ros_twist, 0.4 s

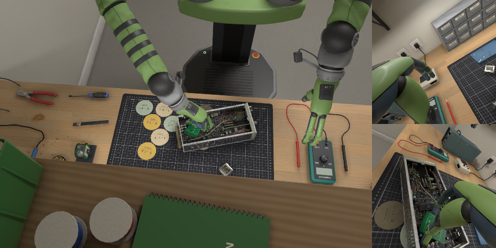R 669 -137 54, -1 -2 -100, 35 94 -2, 31, tips 16 7 146, 15 72 143, 6 34 80. L 706 195 234, 0 0 -100, -100 0 0, 118, tips 15 27 141, 23 -110 144, 6 -110 144. Camera 1134 -72 1027, -43 -9 -90, -11 99 -5

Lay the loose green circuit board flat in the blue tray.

right_twist: {linear: {x: 0.001, y: 0.001, z: 0.008}, angular: {x: 0.00, y: 0.01, z: 0.00}}
right_gripper: {position: 0.019}
right_thumb: {thumb_x: 0.002, thumb_y: 0.024, thumb_z: 0.004}
right_index: {index_x: 0.001, index_y: -0.030, index_z: -0.007}
right_middle: {middle_x: 0.002, middle_y: 0.001, middle_z: -0.011}
left_twist: {linear: {x: 0.001, y: 0.000, z: -0.001}, angular: {x: 0.00, y: 0.00, z: 0.00}}
left_gripper: {position: 0.118}
left_thumb: {thumb_x: 0.000, thumb_y: 0.000, thumb_z: 0.000}
left_index: {index_x: 0.000, index_y: 0.000, index_z: 0.000}
left_middle: {middle_x: 0.000, middle_y: 0.000, middle_z: 0.000}
